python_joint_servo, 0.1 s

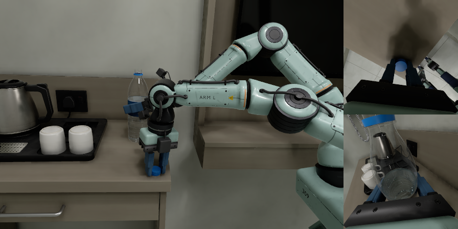R joints 18 23 17 101 32 -38 132, 564 -333 929, 89 -33 -32, -35 -94 0, 69. L joints -48 78 -75 36 50 82 124, 483 -107 816, 7 -4 -100, -93 -36 -5, 31. Torso joints 230. Camera 494 509 1199, -8 -94 -33, -100 7 4
right.servo_j([0.322, 0.407, 0.300, 1.757, 0.559, -0.656, 2.299])
right.gripper.move(0.069)
left.servo_j([-0.844, 1.353, -1.304, 0.627, 0.875, 1.427, 2.158])
left.gripper.move(0.031)
torso.move(0.230)

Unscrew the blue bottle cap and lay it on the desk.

right.servo_j([0.321, 0.407, 0.300, 1.758, 0.562, -0.653, 2.298])
right.gripper.move(0.066)
left.servo_j([-0.846, 1.354, -1.303, 0.635, 0.876, 1.421, 2.155])
left.gripper.move(0.021)
